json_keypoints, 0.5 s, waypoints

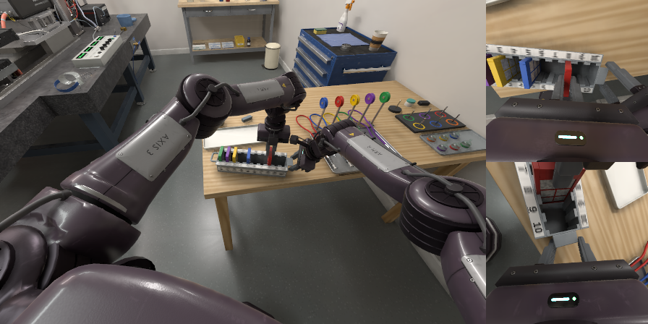R 687 71 56, 21 44 -87, 93 17 32, 43. L 656 162 106, -1 0 -100, 31 -95 0, 11. Camera 131 34 639, 61 28 -74, 42 -91 0
{"right": {"points": [661.4, 18.9, 160.4, 658.0, 66.0, 45.8, 716.4, 76.9, 65.6]}, "left": {"points": [656.8, 161.9, 226.3, 660.5, 147.3, 106.3, 650.9, 176.3, 106.4]}}

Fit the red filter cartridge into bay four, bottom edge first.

{"right": {"points": [661.2, 18.4, 161.1, 659.8, 65.9, 47.1, 713.9, 75.9, 65.4]}, "left": {"points": [652.1, 180.2, 307.3, 654.0, 170.6, 187.3, 647.7, 189.5, 187.3]}}
